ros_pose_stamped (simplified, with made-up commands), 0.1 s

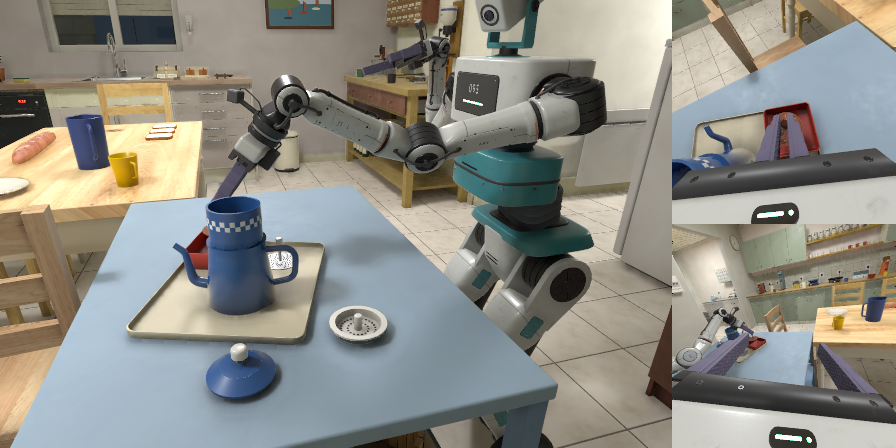R 287 -349 1202, 91 38 -19, 32 -90 -31, 128. L 762 157 965, 57 -18 -80, -31 -95 0, 12. Camera 690 1012 1254, -18 -91 -38, -98 20 0
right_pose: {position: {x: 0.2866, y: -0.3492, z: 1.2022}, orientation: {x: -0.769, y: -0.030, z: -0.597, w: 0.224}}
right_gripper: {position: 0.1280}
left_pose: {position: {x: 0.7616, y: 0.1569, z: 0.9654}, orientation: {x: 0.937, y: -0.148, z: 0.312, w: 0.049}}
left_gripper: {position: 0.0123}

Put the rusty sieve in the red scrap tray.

right_pose: {position: {x: 0.2866, y: -0.3491, z: 1.2023}, orientation: {x: -0.769, y: -0.031, z: -0.597, w: 0.225}}
left_pose: {position: {x: 0.7634, y: 0.1499, z: 0.9244}, orientation: {x: 0.936, y: -0.153, z: 0.313, w: 0.052}}
left_gripper: {position: 0.0005}
